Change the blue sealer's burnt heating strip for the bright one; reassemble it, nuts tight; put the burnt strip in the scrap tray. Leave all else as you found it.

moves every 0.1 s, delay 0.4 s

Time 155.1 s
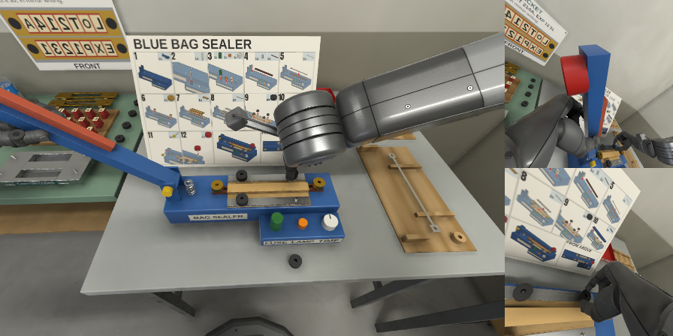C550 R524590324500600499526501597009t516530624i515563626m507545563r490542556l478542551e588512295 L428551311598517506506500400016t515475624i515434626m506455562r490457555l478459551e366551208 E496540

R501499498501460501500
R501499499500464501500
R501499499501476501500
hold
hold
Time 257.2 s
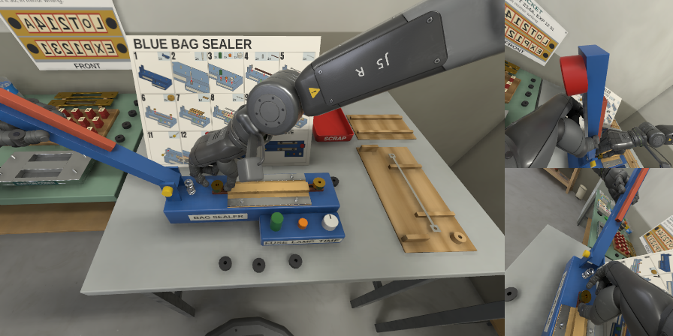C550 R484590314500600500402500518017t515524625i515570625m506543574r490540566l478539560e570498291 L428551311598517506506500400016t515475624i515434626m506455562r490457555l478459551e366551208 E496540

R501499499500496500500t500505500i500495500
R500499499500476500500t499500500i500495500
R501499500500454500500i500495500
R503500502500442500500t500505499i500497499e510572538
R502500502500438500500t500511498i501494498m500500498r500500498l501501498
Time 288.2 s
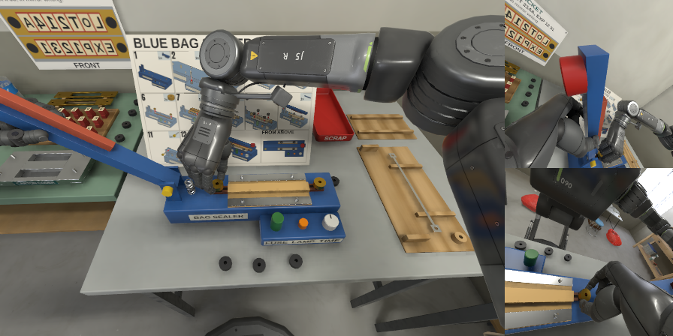C550 R484589314500600501482500402008t515531624i515564626m506544572r490540563l479539557e552533309 L428551311598517506506500400016t515475624i515434626m506455562r490457555l478459551e367551208 E496540

R502498500501437500500e474474486
R502498500501437500500m500500497r500501498l500501498
R502499500501438499500
R502499501501438499500i502486496m500500497r499501498e509495501
R501499501500438500500
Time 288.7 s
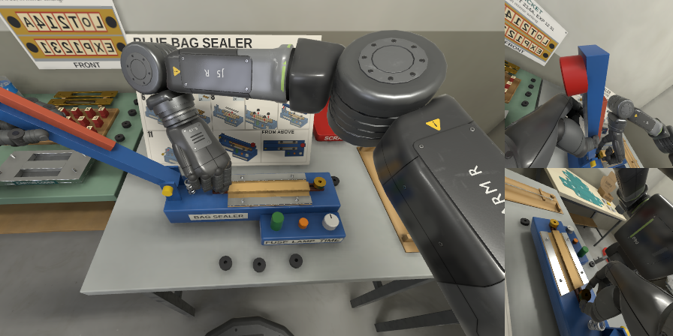C550 R484589314499600499580500440008t515531624i515564626m506544567r491540559l479540554e534529304 L428551311598517506506500400016t515475624i515434626m506455562r490457555l478459551e367551208 E496540

R501499500500438501500t502511497m500501498r499501499l500501499
R501499500501437501500
R501499500501437501500e538485501
R500499499500437500500i502488497r500502499
R500499499500437500500e554503505
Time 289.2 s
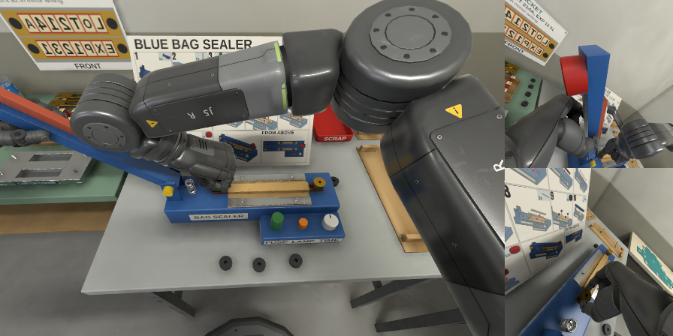C550 R485589314501600499589500546008t514530624i515563626m506544563r490541557l479541552e540524304 L428551312598517506506500400016t515475624i515434626m506455562r490457555l478459551e367551209 E496540

R500499499500437501500
R501499498500438501500
R501499498500442501500
R501499498500447500500
R500497498500460500500
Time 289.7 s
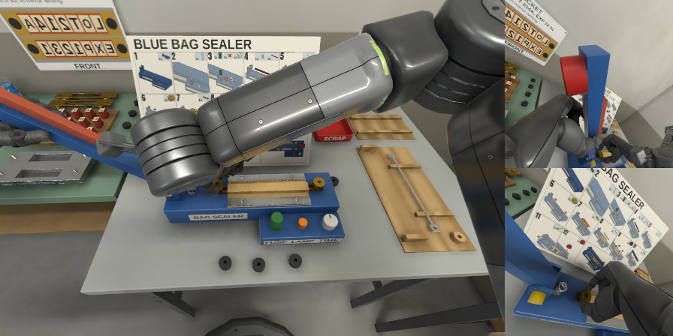C550 R484589315501600500508500600009t514530624i515563626m506545562r490543556l478542551e558521306 L428551312598517506506500400016t515475624i515434626m506455562r490457555l478459551e367551209 E496540

R500496498500479501500
R501495498
hold
hold
hold
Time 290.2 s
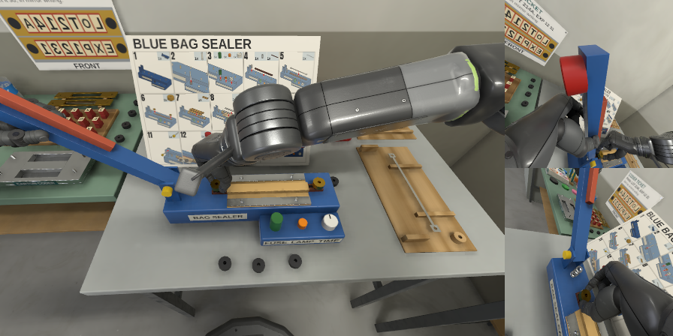C550 R484589314501600500421501561009t515530624i515563626m506545562r490543556l478542551e583530304 L428551311598517506506500400016t515475624i515434626m506455562r490457555l478459551e366551208 E496540

R500498499t501506498i501494498
R500500499500503500500t500499500i500499500
R501500498500521500500i500501500
R501500498500540500500t500499500i500502500
R501500499500553499500t501498500i500502500
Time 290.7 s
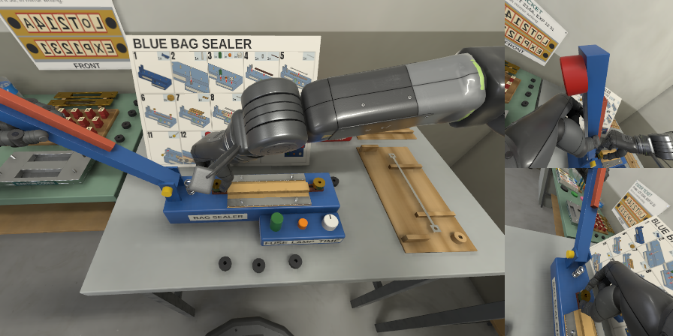C550 R484589314500600500420500560010t515530624i515563626m506545562r490543556l478542551e583530304 L428551311598517506506500400016t515475624i515434626m506455562r490457555l478459551e366551208 E496540

R501500500500559499500t500497500i499502500
R501499500500562499500t500495500i499506499m500499504r500498504l500500502
R502499500501563499500t500497500i500505499l500499503
R502499500500563499500i500503499m500499508r500498507l501497504e442492495
R502499500500564499500i501500500r500500504l501498505
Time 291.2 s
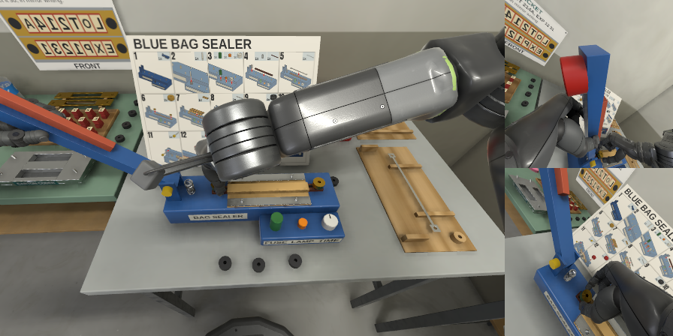C550 R484589314500600499466501594014t515527625i515567626m506545562r490543556l478542551e573526306 L428551311598517506506500400016t515475624i515434626m506455562r490457555l478459551e366551208 E496540

R502499499500563499500i500499500m500500506r500500504l500500503
R502501499500562500500m500499503r500500502l500500503
R502499500500562500500i500499500m500500502r500500502e472509496
R502499499500561499500m500500502r500500502e479502494
R501498499500563500500l501500501e484504497
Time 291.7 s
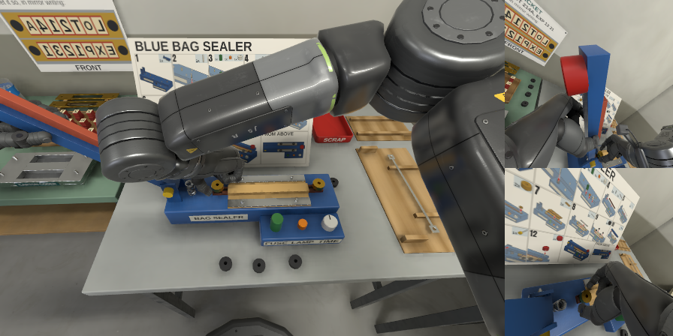C550 R484590315500600500578501563019t515524624i515571625m506544571r490541563l479539557e541525305 L428552312598517506506500400016t515475624i515434626m506455562r490457555l478459551e367551209 E496540

R501498499500562500500r500499501
R502499499500546500500
R502499499500522500500
R501499499500506500500
hold
